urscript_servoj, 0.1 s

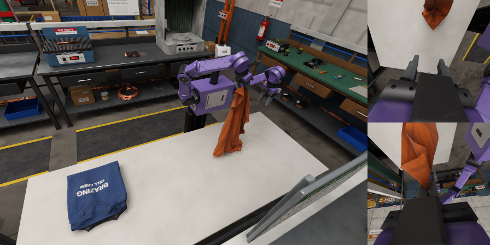R joints 164 21 51 70 33 -109 169, 409 -38 1395, 2 58 -82, -100 2 -1, 7. L joints 140 43 79 95 74 141 90, 419 178 1237, 1 0 -100, -100 3 -1, 50. Torso joints 729. Base. Camera 1039 -821 1909, -64 38 -67, 45 89 7
servoj([2.8683, 0.3706, 0.8980, 1.2266, 0.5808, -1.8971, 2.9565]) # right
rq_move(236) # right
servoj([2.4356, 0.7466, 1.3830, 1.6642, 1.2943, 2.4532, 1.5663]) # left
rq_move(119) # left
set_torso([0.729])
set_base([0.000, 0.000, 0.0000])

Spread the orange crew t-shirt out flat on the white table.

servoj([2.8688, 0.3715, 0.8978, 1.2272, 0.5809, -1.8971, 2.9563]) # right
rq_move(234) # right
servoj([2.4360, 0.7473, 1.3827, 1.6654, 1.2941, 2.4532, 1.5664]) # left
